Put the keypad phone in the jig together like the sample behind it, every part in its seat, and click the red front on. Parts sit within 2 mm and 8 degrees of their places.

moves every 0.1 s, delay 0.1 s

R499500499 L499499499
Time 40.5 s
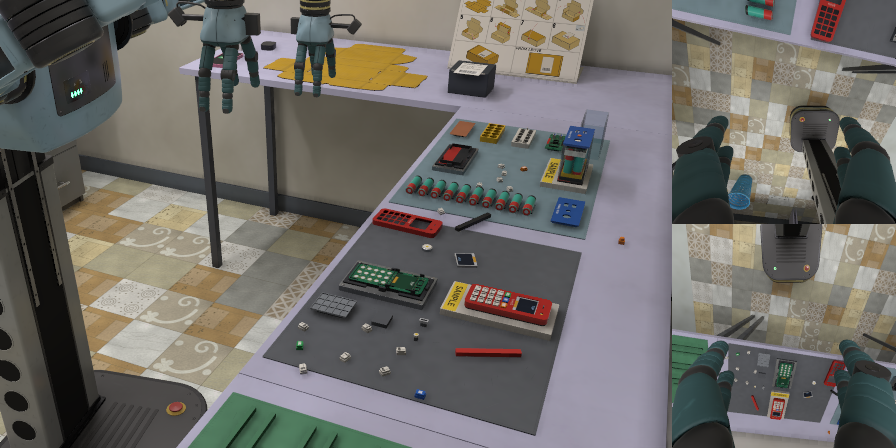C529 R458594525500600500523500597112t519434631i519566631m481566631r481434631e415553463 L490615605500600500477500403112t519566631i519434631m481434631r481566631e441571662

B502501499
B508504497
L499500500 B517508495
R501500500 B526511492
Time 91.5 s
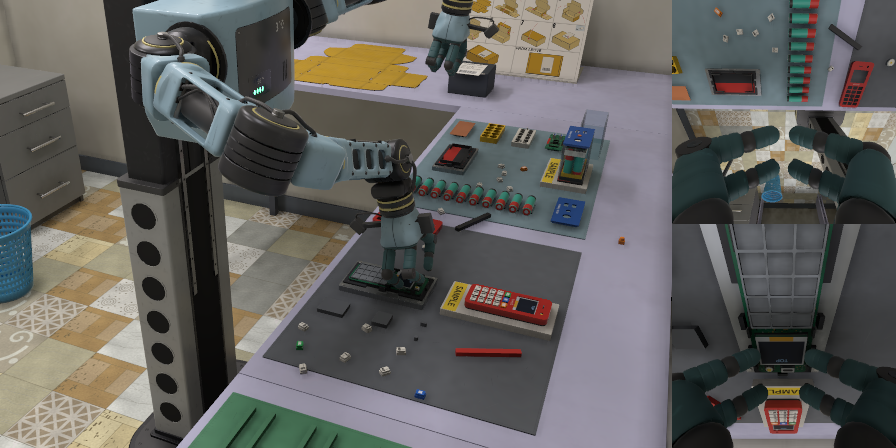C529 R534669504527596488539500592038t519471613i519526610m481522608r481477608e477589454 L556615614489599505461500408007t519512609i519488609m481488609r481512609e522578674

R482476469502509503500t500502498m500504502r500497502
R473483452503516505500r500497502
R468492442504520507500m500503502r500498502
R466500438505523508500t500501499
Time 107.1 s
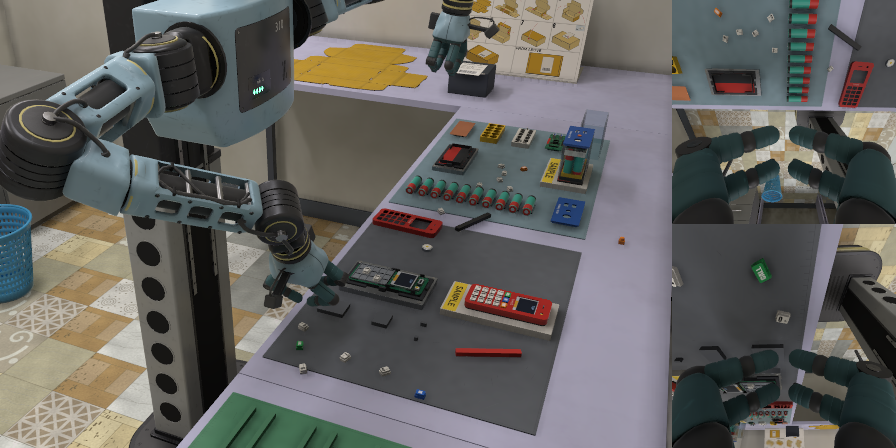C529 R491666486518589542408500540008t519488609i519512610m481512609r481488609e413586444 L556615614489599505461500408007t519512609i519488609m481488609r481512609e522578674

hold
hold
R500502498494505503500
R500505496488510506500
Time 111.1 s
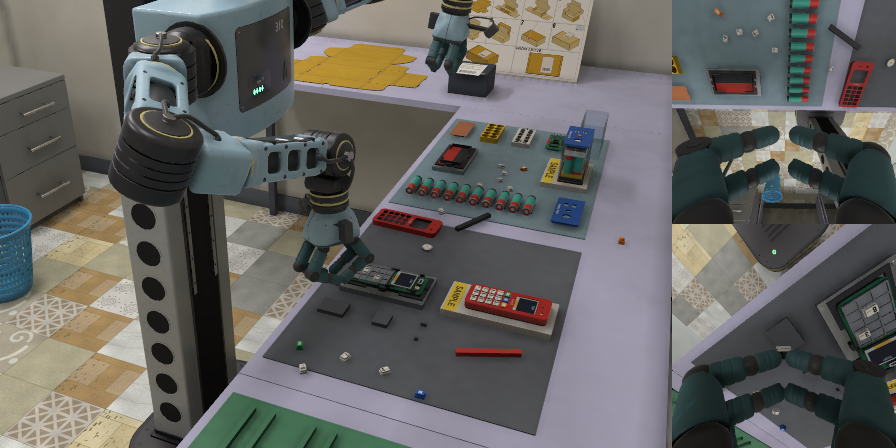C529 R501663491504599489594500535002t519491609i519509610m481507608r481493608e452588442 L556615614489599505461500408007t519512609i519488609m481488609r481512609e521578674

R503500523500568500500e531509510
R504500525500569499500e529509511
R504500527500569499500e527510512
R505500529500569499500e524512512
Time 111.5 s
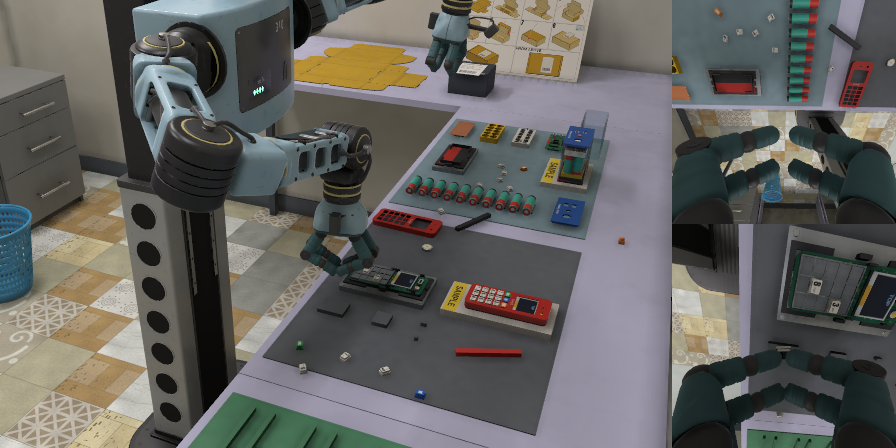C529 R502663499495599489590500457002t519491609i519509610m481507608r481493608e462592446 L556615614489599505461500408007t519512609i519488609m481488609r481512609e521578674

R506502530501568500500e522514513
R508504530501568500500e519516513
R508509528501568500500e515516512
R507512525500567500500
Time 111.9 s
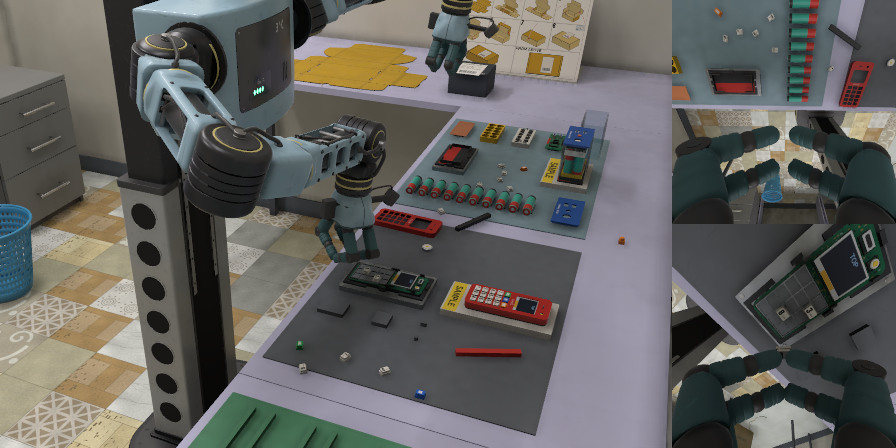C529 R505664510489599496533500406002t519491609i519509610m481507608r481493608e469597450 L556615614489599505461500408007t519512609i519488609m481488609r481512609e521578674

R505513518500559500500
R502512511500547500500
R501508506500529499500
R499504502500515499500
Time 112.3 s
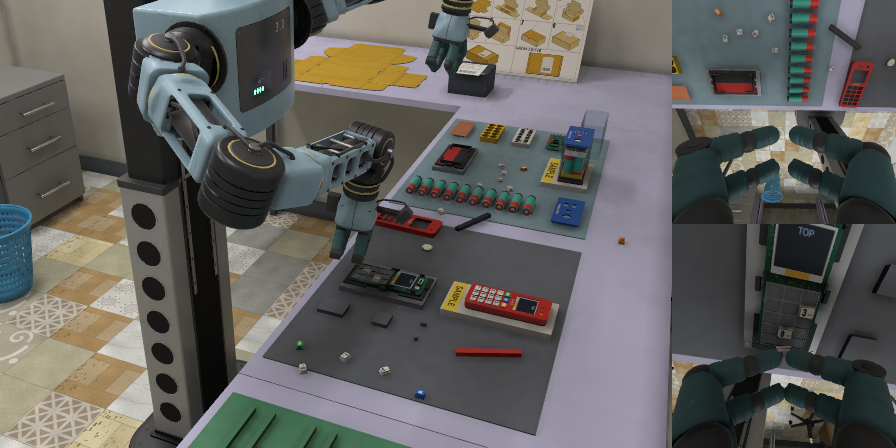C529 R507668516488599504468500405002t519491609i519509610m481507608r481493608e469602452 L556615614489599505461500408007t519512609i519488609m481488609r481512609e521578674

hold
hold
hold
R499502499500499500500
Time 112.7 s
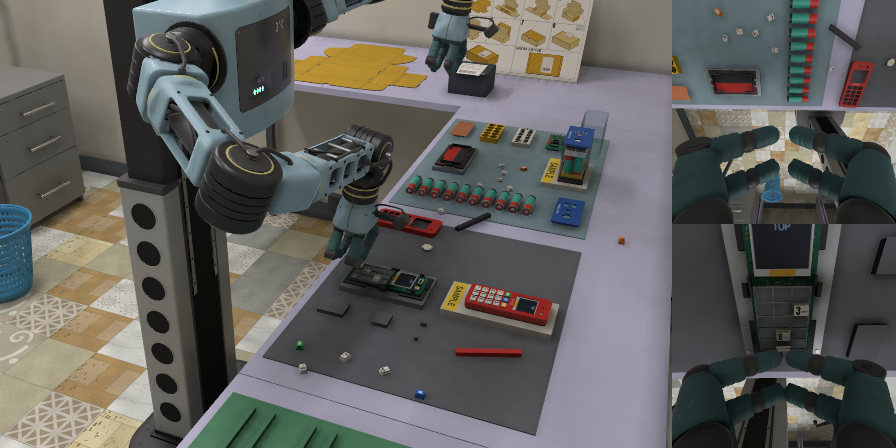C529 R507669516489599505460500408002t519491609i519509610m481507608r481493608e469602452 L556615614489599505461500408007t519512609i519488609m481488609r481512609e521578674

R500505499
R500507499
R499506500
R499505500
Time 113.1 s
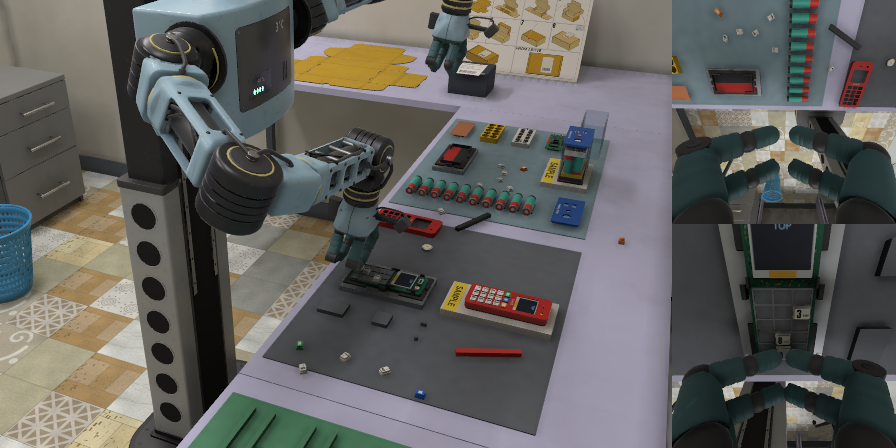C529 R507671516489599505461500408002t519491609i519509610m481507608r481493608e469603452 L556615614489599505461500408007t519512609i519488609m481488609r481512609e521578674

R499504500
hold
hold
hold
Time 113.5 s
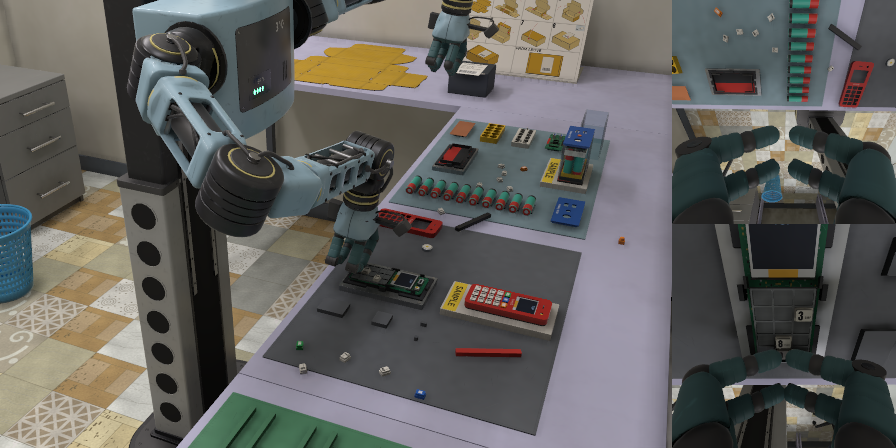C529 R507672516489599505461500408002t519491609i519509610m481507608r481493608e469603452 L556615614489599505461500408007t519512609i519488609m481488609r481512609e521578674

Rt500502500i500497498
R499499500t500501500i500499499m500499500r500501500
R499498500t500499500i500501500m500501500r500499500
R499496499t500497499i500503500m500503500r500497500
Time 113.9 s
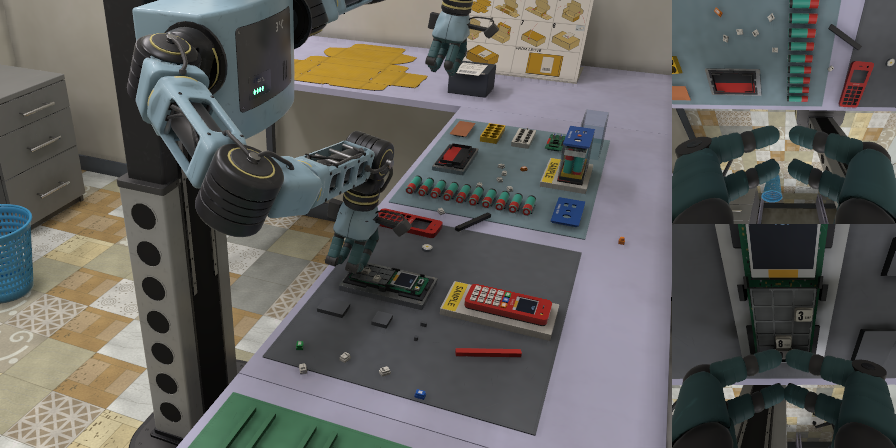C529 R507672516489599505461500408003t519490609i519510610m481508608r481493609e469603452 L556615614489599505461500408007t519512609i519488609m481488609r481512609e521578674

R498489499
R498480496t500498500m500503500r500496500
R496475484500502500500m500503500
R494475469500504500500e476480482
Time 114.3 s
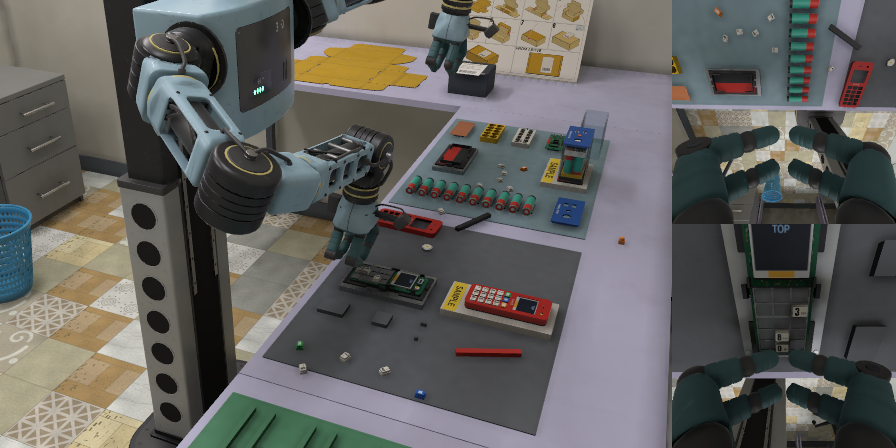C529 R506666513489599505460500408008t519488609i519512610m481511608r481489609e468601451 L556615614489599505461500408007t519512609i519488609m481488609r481512609e521578674

R491482453500506500500m500501501
R489490442500508500500m500501501
R489497436500509500500
R488499434500509500500
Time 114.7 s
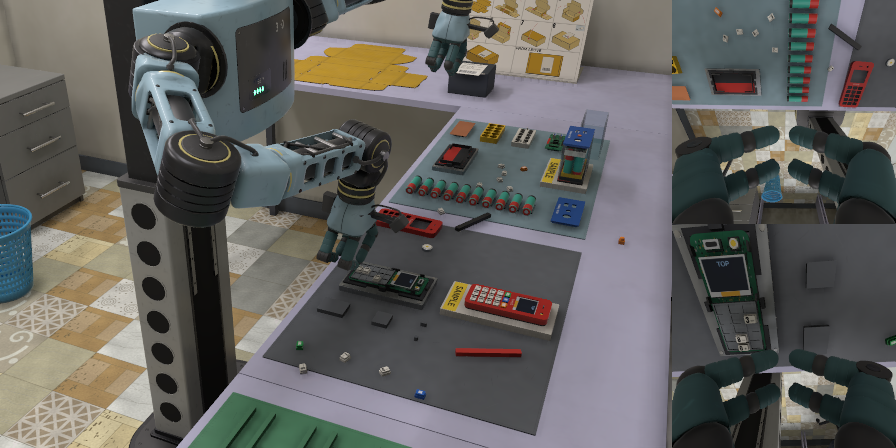C529 R504662497490599506453501412008t519488609i519512610m481512609r481489609e453595443 L556615614489599505461500408007t519512609i519488609m481488609r481512609e521578674

R489500434500509500500i500500499
R488501434500509500500
R489504437499509500500
R490507443499509500500
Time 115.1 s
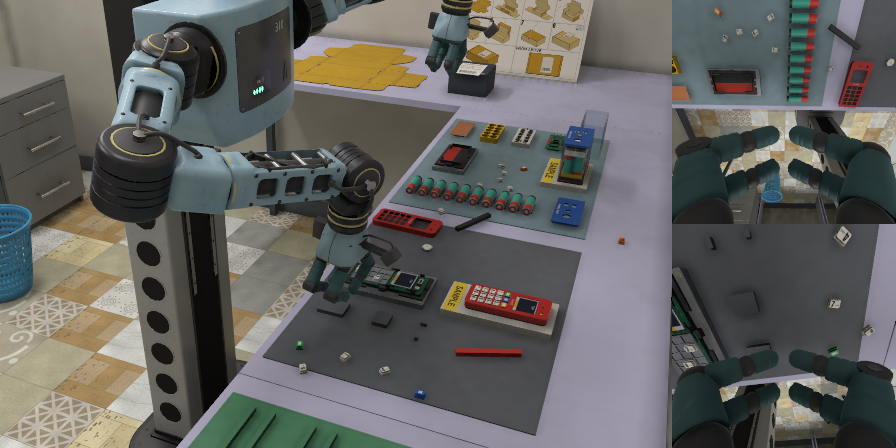C529 R500663475491599508444501417008t519488609i519512609m481512609r481488609e437591441 L556615614489599505461500408007t519512609i519488609m481488609r481512609e521578674

R493513460499508500500
R495517476499507501500
R498515490
hold
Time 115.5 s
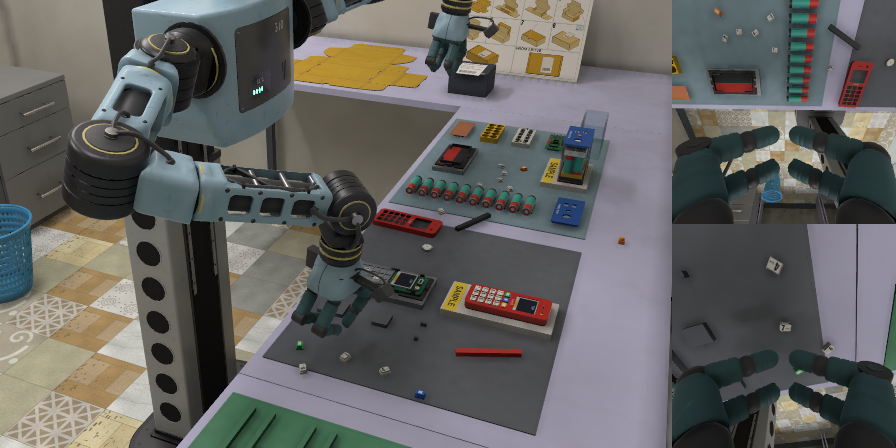C529 R499668464491599508437500422008t519488609i519512609m481512609r481488609e433591441 L556615614489599505461500408007t519512609i519488609m481488609r481512609e521578674

hold
hold
hold
hold
R502510498506499507500
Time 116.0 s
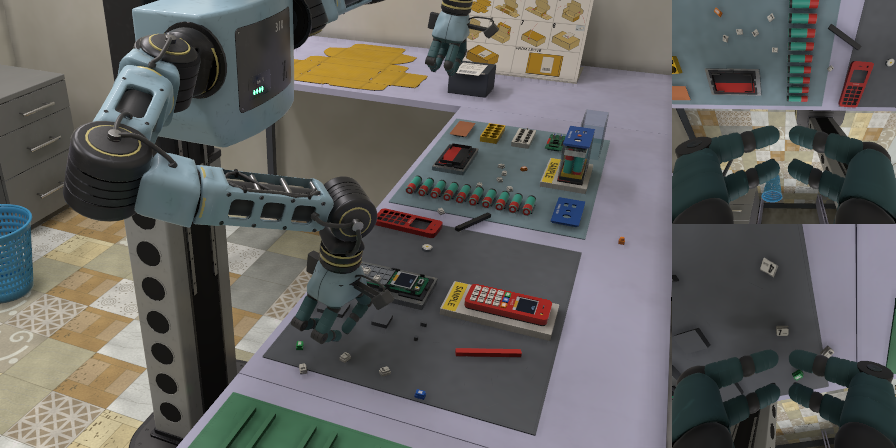C529 R499668464491599508437500422008t519488609i519512609m481512609r481488609e433591441 L556615614489599505461500408007t519512609i519488609m481488609r481512609e521578674

R505519497511499513500e532510502
R505523498511499513500
R503519499
R500511500
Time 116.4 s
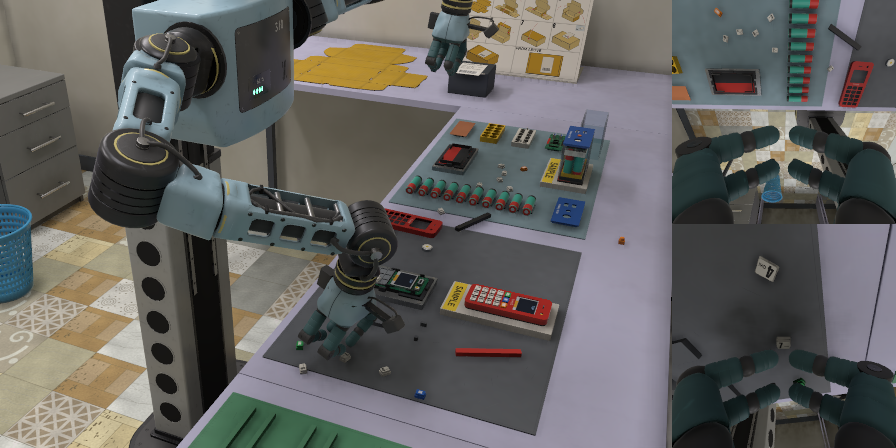C529 R500675463478596518438500422008t519488609i519512609m481512609r481488609e441594441 L557615613489599505461500408007t519512609i519488609m481488609r481512609e521578674

hold
R498500500500500500500
R499500500
hold
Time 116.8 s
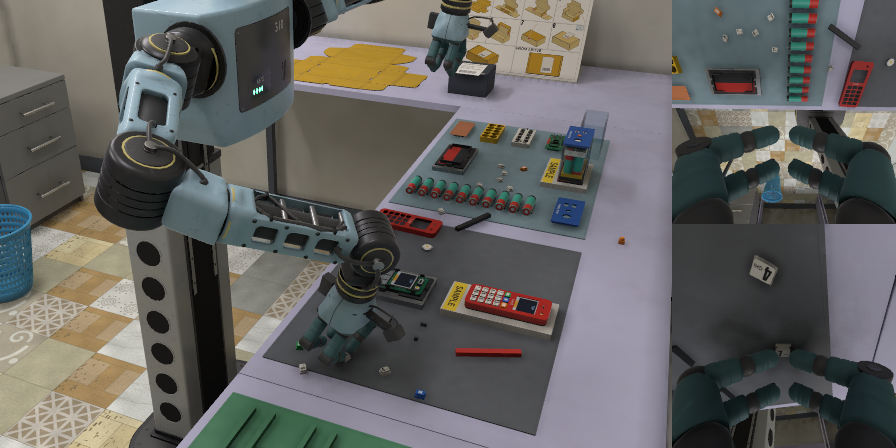C529 R500676463477596518438500422008t519488609i519512609m481512609r481488609e442595442 L556615614489599505461500408007t519512609i519488609m481488609r481512609e521578674

hold
Rt500505500i500495500m500495500r500504500
hold
Rt500505500m500495500r500504501
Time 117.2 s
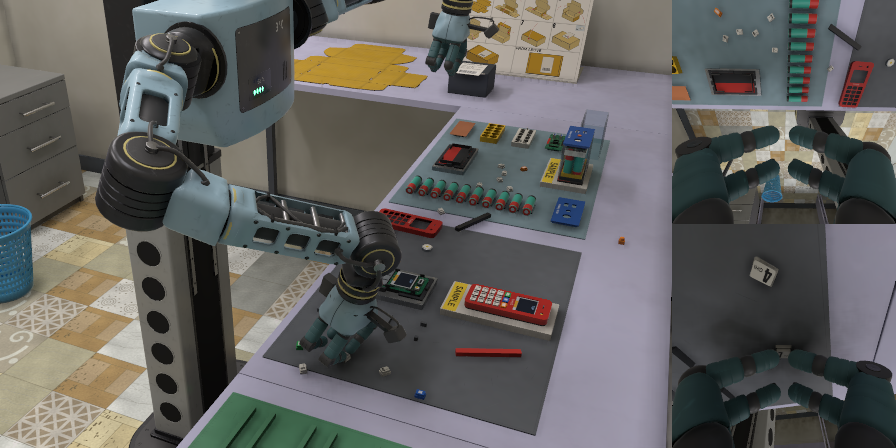C529 R500676463477596518438500422003t519491610i519510609m481508609r481491609e442595442 L556615614489599505461500408007t519512609i519488609m481488609r481512609e521578674

Rt500500499i500501500m500495500r500504501
Rt500502499i500498499m500499500r500501500
Rt500502498i500497498m500498498r500501498
Rt500503499i500496498r500501498
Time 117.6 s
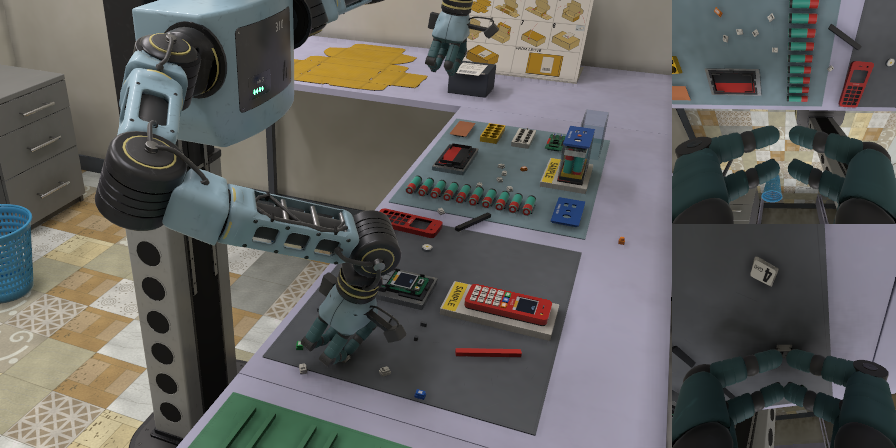C529 R500676463477596518438500422003t519491609i519510609m481506609r481493608e442595442 L556615614489599505461500408007t519512609i519488609m481488609r481512609e521578674

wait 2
R499490500
R499479502
R501465510500499500500
R503459522500497500500
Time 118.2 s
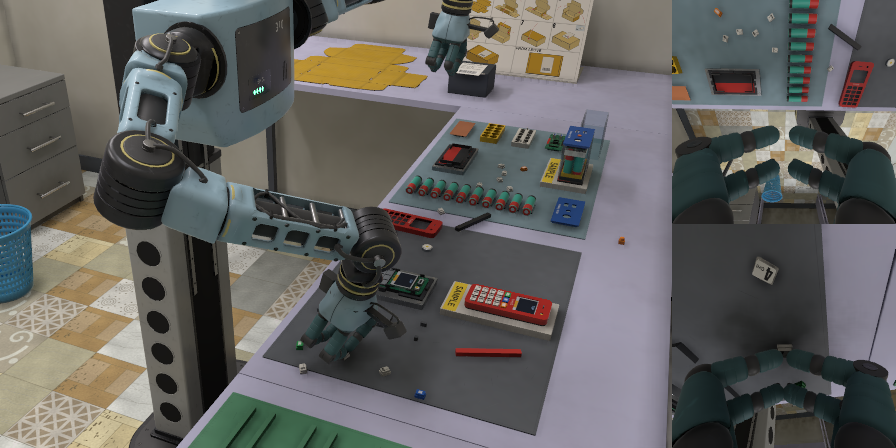C529 R500670464478596518438500422002t519492610i519510610m481506608r481493608e441593441 L556615614489599505461500408007t519512609i519488609m481488609r481512609e521578674

R508465541500494500500
R511478559500492500500
R513490571500491501500e541505507
R514496576501491501500e549509512
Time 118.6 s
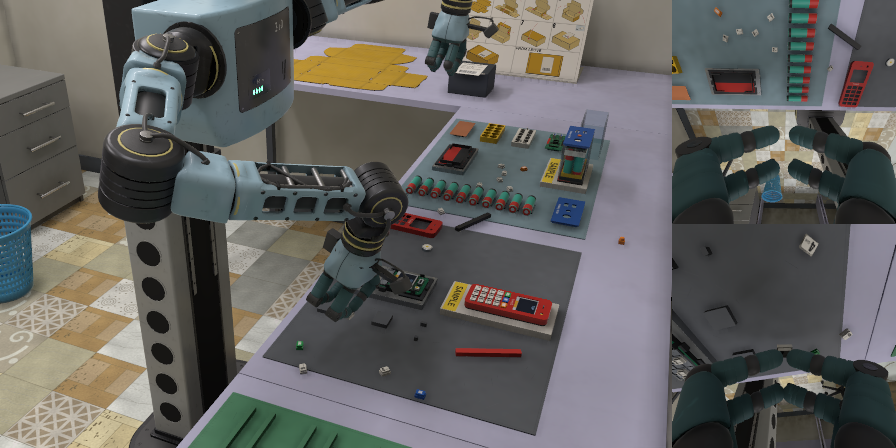C529 R503661477477596516443500418002t519492610i519510610m481506608r481493608e448593442 L556615614489599505461500408007t519512609i519488609m481488609r481512609e521578674

R514499577501491501500e554509517
R514500577501491500500e555511522
R512504573501491499500
R511509566501491499500
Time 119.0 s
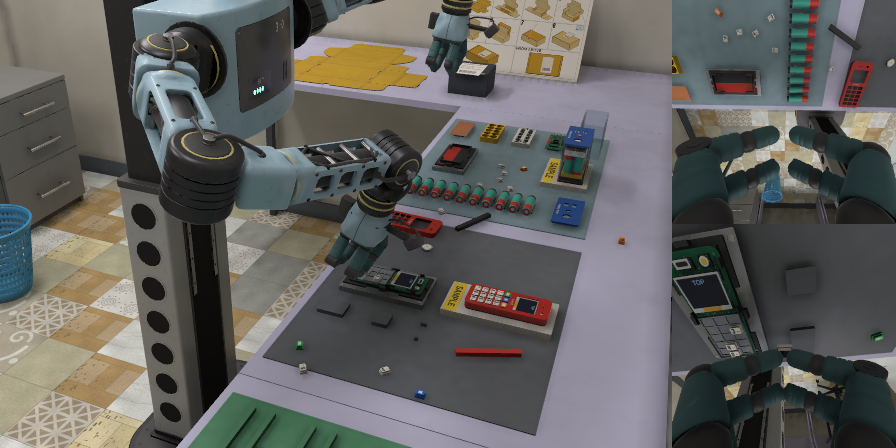C529 R508661506474596513454499411002t519492610i519510610m481506608r481493608e466596449 L556615614489599505461500408007t519512609i519488609m481488609r481512609e521578674

R507517547501493499500
R504522527501494500500
R501518511
hold
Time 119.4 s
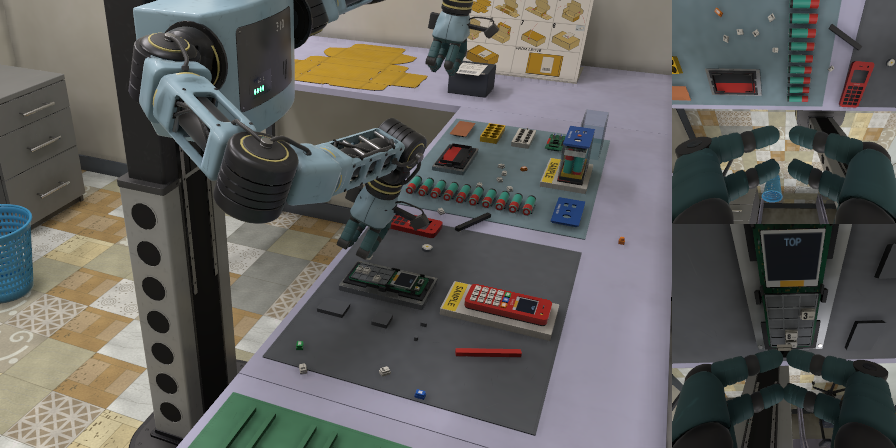C529 R511667519473596511461500408002t519492610i519510610m481506608r481493608e475601456 L556615614489599505461500408007t519512609i519488609m481488609r481512609e521578674

hold
R499501499500500499500
R499500499
hold
R499501500
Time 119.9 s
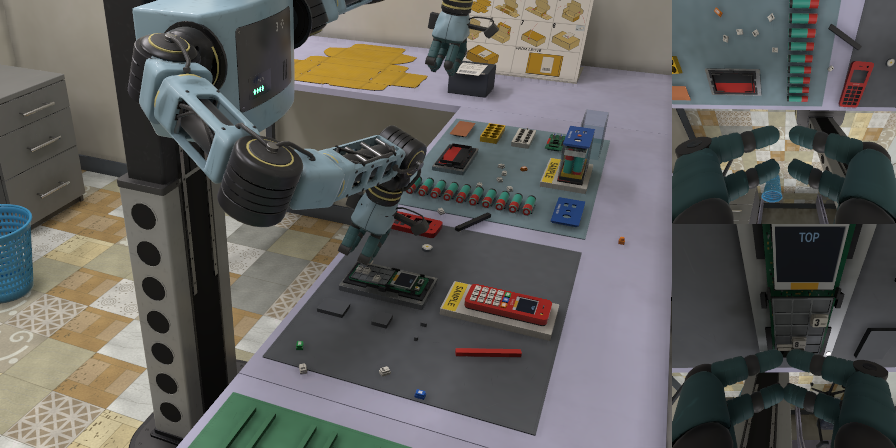C529 R511668519473596511461500408002t519492610i519510610m481506608r481493608e475602456 L556615614489599505461500408007t519512609i519488609m481488609r481512609e521578674

R500504500
R500507500
R500507500
R499506500
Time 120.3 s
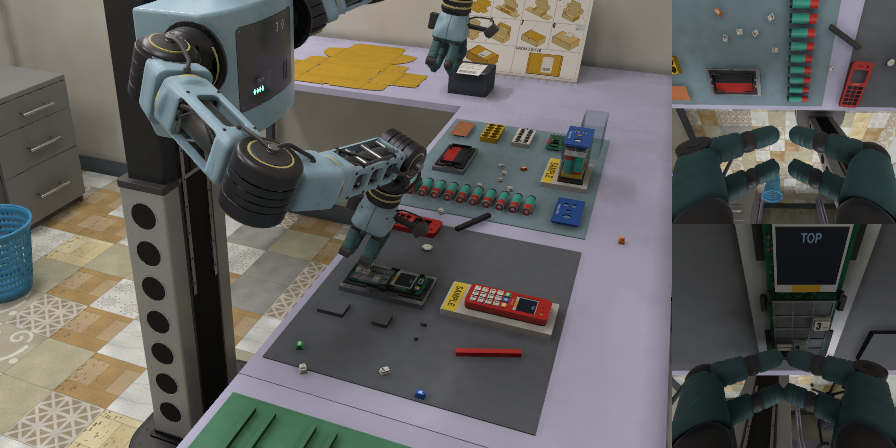C529 R511670519473596511461500408002t519492610i519510610m481506608r481493608e475602456 L556615614489599505461500408007t519512609i519488609m481488609r481512609e521578674

R499504500
R499503500
hold
hold
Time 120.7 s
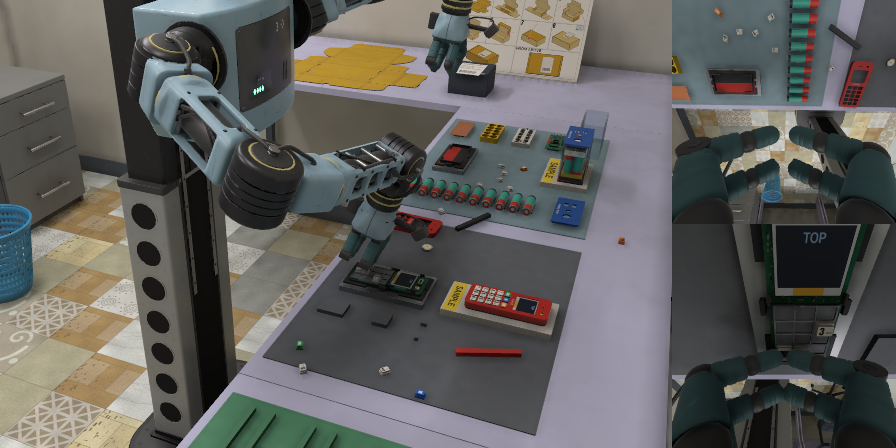C529 R511671519474596511461500408002t519491610i519510609m481506608r481493608e476603457 L556615614489599505461500408007t519512609i519488609m481488609r481512609e521578674

hold
hold
hold
hold
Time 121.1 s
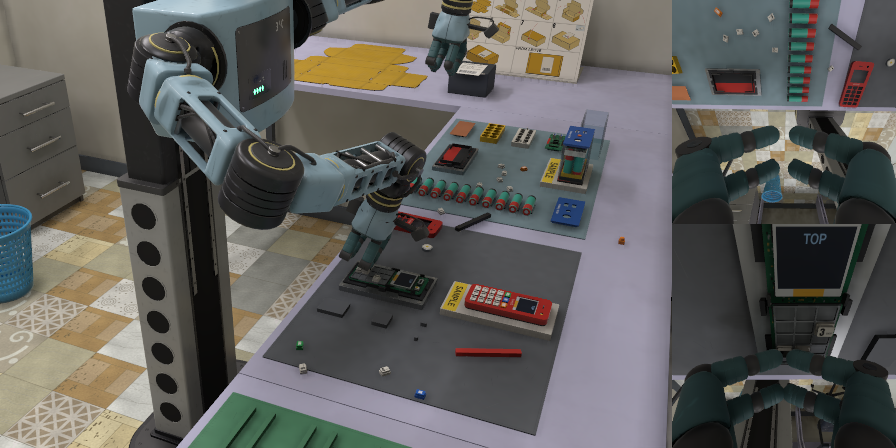C529 R511671519474596511461500408002t519491610i519510609m481506608r481493608e476603457 L556615614489599505461500408007t519512609i519488609m481488609r481512609e521578674

hold
hold
Rt500502499i500498499
R498499499t500501500i500499500m500499500r500501500
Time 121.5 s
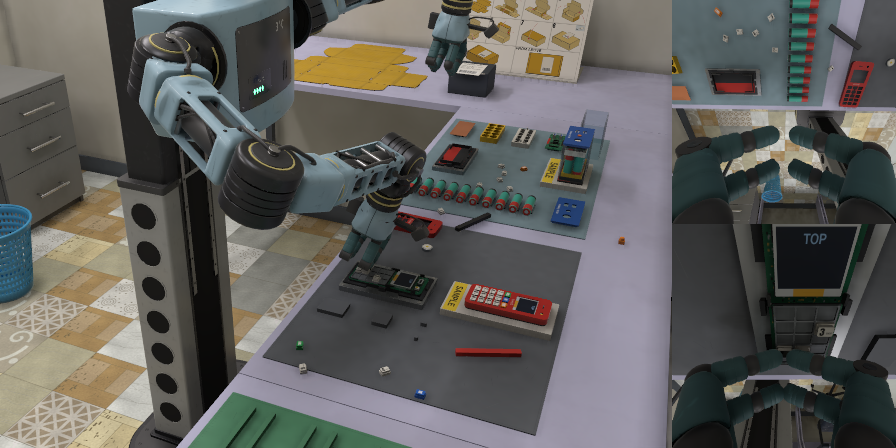C529 R511671519474596511461500408002t519491610i519510609m481506608r481493608e476603457 L556615614489599505461500408007t519512609i519488609m481488609r481512609e521578674

Rt500498500i500502500m500502500r500498500
R498497499t500496500i500504500m500504500r500496500
R498489499
R498480497500498500500
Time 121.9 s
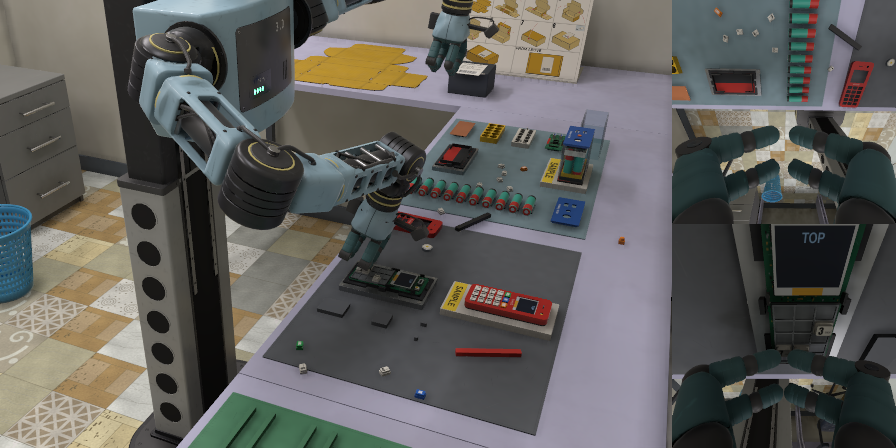C529 R511670519473596511461500408008t519488610i519513609m481509608r481490609e475603456 L556615614489599505461500408007t519512609i519488609m481488609r481512609e521578674

R495475491500488499500t500499499i500499500m500503500
R490477482500475499500t500500499r500499500e496484492
R485483471500458498500e492482489
R482489462500446498500e487483487
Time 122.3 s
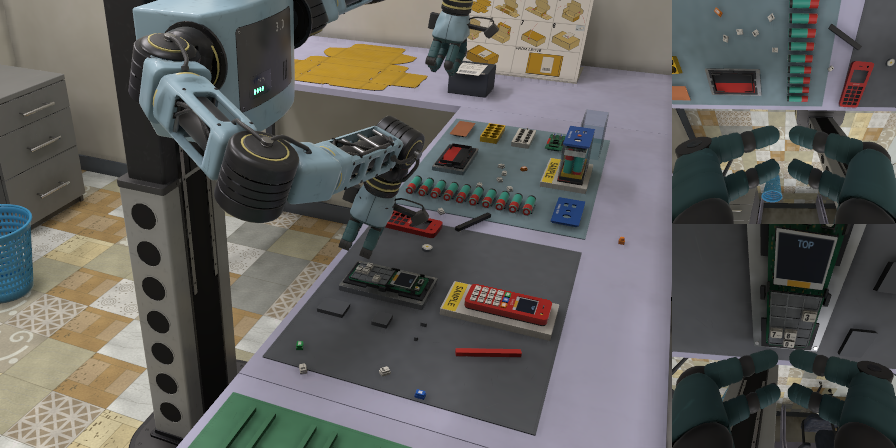C529 R508663514473596505484501401008t519488609i519512609m481512609r481489609e474598453 L556615614489599505461500408007t519512609i519488609m481488609r481512609e521578674

R481494457500438497500e481485485
R482498455500435497500e475486483
R484500455501433497500e470486482
R485500456501433497500e465487483
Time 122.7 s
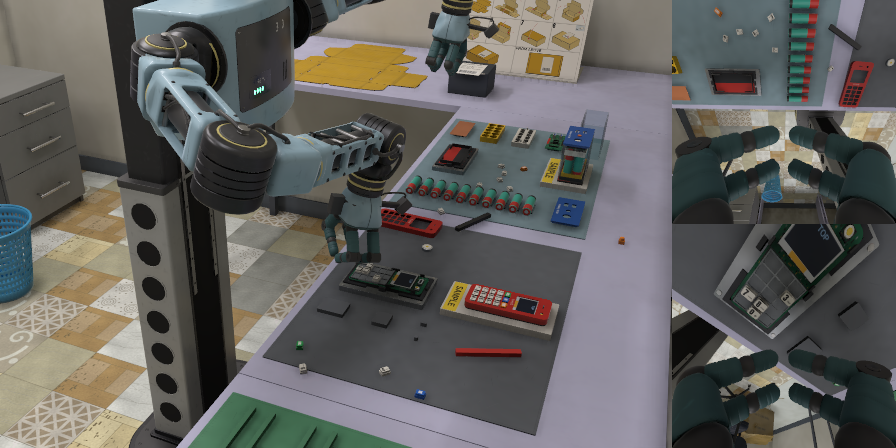C529 R503661499480597488554500416008t519488609i519512609m481512609r481488609e466593448 L556615614489599505461500408007t519512609i519488609m481488609r481512609e521578674

R487500458502433498500e459488483
R488500460502434499500e454488484
R489500461502434499500
R489500463502434500500
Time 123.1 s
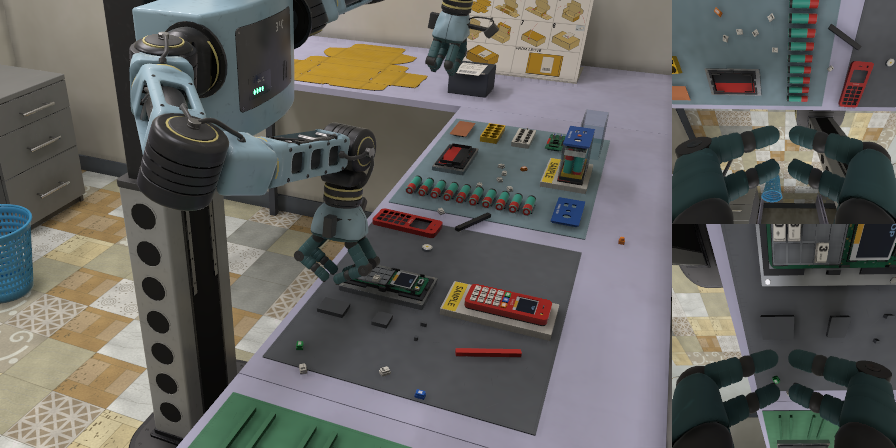C529 R499661483498598481599500488008t519488609i519512609m481512609r481488609e450588442 L556615614489599505461500408007t519512609i519488609m481488609r481512609e521578674

R489500465503433500500
R489501467503433501500
R489501469502433501500
R489503471502433501500
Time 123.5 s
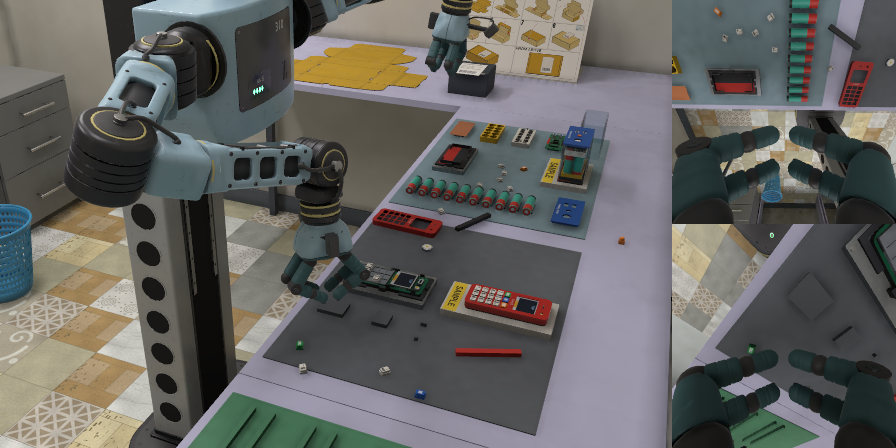C529 R496662472510599488579500561008t519488609i519512609m481512609r481488609e430586441 L556615614489599505461500408007t519512609i519488609m481488609r481512609e521578674

R488507476501433502500
R490512482501435503500
R493516490500443503500
R496516498500454502500
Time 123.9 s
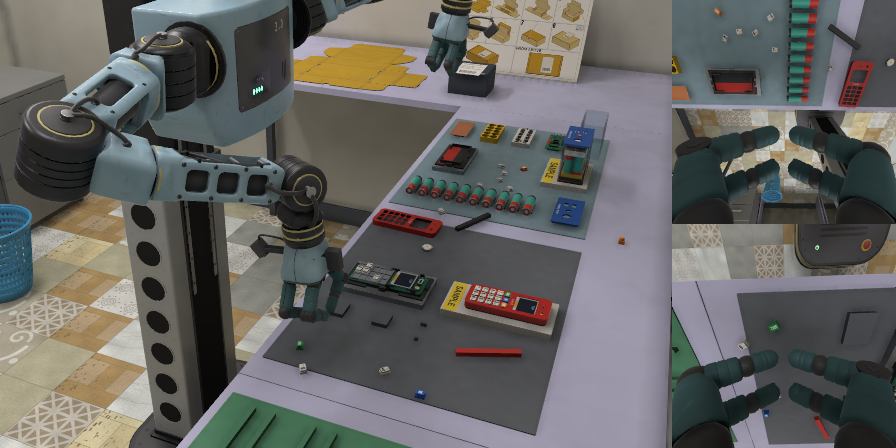C529 R493666466512599498519500598008t519488609i519512609m481512609r481488609e419586442 L556615614489599505461500408007t519512609i519488609m481488609r481512609e522578674

R498511501500472501500
R499505502500486500500
hold
hold
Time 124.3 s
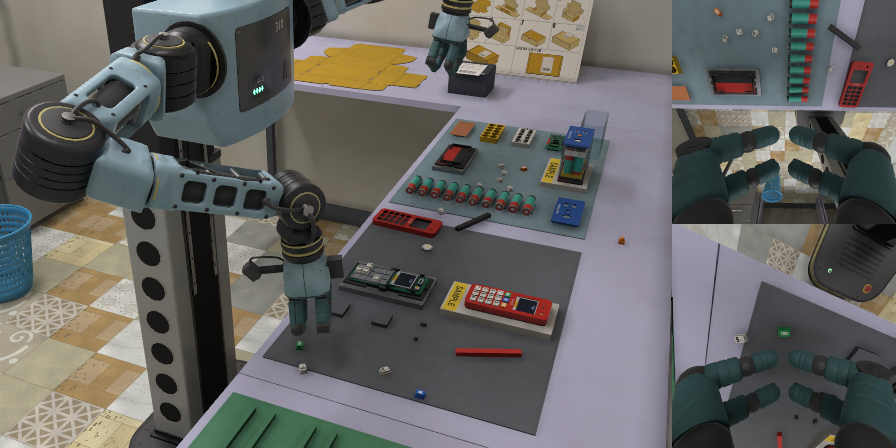C529 R493668467512599500501500600008t519488609i519512609m481512609r481488609e419586442 L556615614489599505461500408007t519512609i519488609m481488609r481512609e522578674

hold
R496512500
R494523500
R494526500
R497520501
